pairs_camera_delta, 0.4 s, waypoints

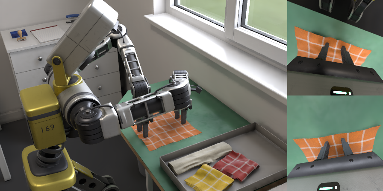R 164 104 1516, 6 86 50, 48 42 -77, 39. L -4 155 1446, 5 86 51, -51 -41 76, 39. Base. Camera 875, -5 -86 -50

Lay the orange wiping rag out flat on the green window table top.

R: position x=+0 y=+3 z=+1 rotation rx=-0.2 ry=+0.0 rz=+0.1 grip=-7 | L: position x=+0 y=+1 z=+1 rotation rx=+0.0 ry=+0.0 rz=+0.1 grip=-8 | base forward=+1 left=+0 turn_left=+0.0
